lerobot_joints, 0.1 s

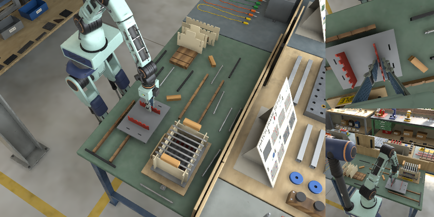R joints 18 36 3 116 -3 28 -13, 452 -115 60, 1 1 -100, 0 100 1, 16. Torso joints 404. Base. Camera 928 -806 1231, -29 50 -82, 87 50 0
{"j1.pos": 18.1, "j2.pos": 35.8, "j3.pos": 3.0, "j4.pos": 115.6, "j5.pos": -2.8, "j6.pos": 28.5, "j7.pos": -13.1, "grip.pos": 12, "t1.pos": 404.1, "forward.pos": 0.0, "left.pos": 0.0, "turn_left.pos": 0.0}

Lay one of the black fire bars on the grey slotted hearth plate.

{"j1.pos": 18.2, "j2.pos": 35.7, "j3.pos": 3.1, "j4.pos": 115.8, "j5.pos": -2.7, "j6.pos": 28.4, "j7.pos": -13.2, "grip.pos": 12, "t1.pos": 404.1, "forward.pos": -0.1, "left.pos": 0.0, "turn_left.pos": 0.0}
